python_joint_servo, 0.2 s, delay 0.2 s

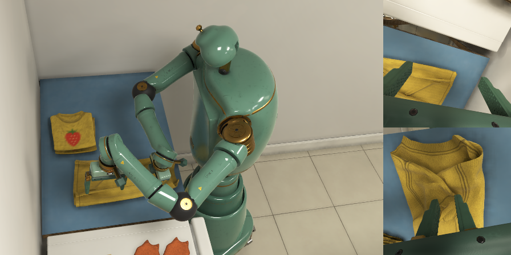R joints 82 -19 -103 81 120 -123 135, 316 105 64, 5 -31 -95, -17 93 -32, 26. L joints 80 44 -56 99 125 -138 14, 531 264 240, 14 2 -99, 99 10 14, 110. Torso joints 320. Base. Camera 578 1247 1620, -22 -65 -73, -97 21 10
right.servo_j([1.431, -0.335, -1.792, 1.416, 2.093, -2.146, 2.363])
right.gripper.move(0.026)
left.servo_j([1.393, 0.769, -0.975, 1.722, 2.186, -2.416, 0.253])
left.gripper.move(0.110)
torso.move(0.320)
base.move(0.000, 0.000, 0.000)

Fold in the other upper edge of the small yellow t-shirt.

right.servo_j([1.533, -0.263, -1.731, 1.547, 2.126, -2.110, 2.436])
